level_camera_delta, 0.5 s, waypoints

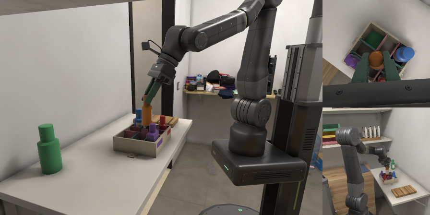R -47 125 603, -48 86 -18, -35 0 94, 22. Camera 284, 0 25 97, 100 0 0

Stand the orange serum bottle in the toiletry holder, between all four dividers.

R500542500500500500478
